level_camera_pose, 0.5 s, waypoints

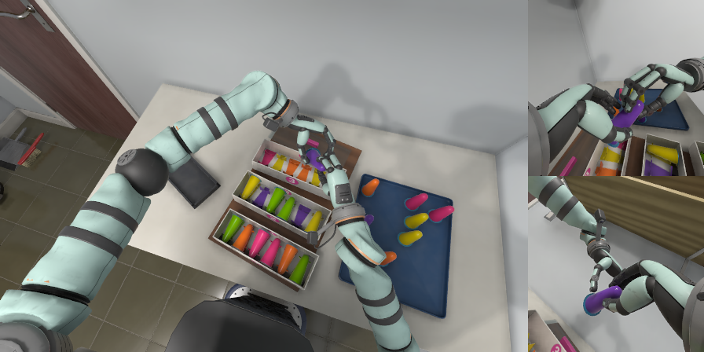R 109 509 259, -23 56 79, 2 -81 58, 18, tips 13 24 104, 18 55 105, 3 54 105. L 103 515 288, 19 79 -59, -97 7 -22, 38, tips 12 -14 104, 18 -65 105, 3 -64 105. Base. Camera 760, -4 91 42, 100 5 0
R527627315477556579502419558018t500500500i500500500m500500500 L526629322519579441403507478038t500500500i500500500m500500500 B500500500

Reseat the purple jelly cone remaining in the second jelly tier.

R527627315477556579502419558003t501507498i499496499m500498499 L526629322519579441403507478026t500494500i500507500m500506500
